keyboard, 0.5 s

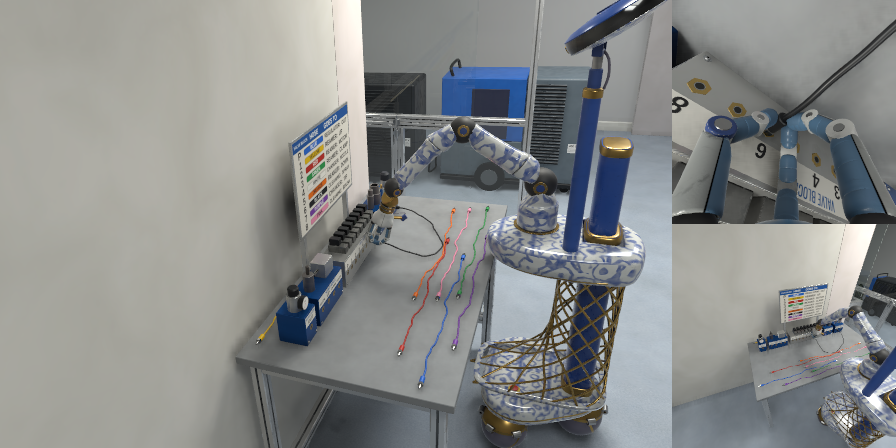R 88 1052 1918, -30 95 12, -21 6 -97, 7, tips 0 -16 146, 8 7 143, -2 8 142. Base. Camera 1928, -3 45 89, 100 7 0

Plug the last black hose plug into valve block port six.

> d11 s3 z20 B 1 0 0.0
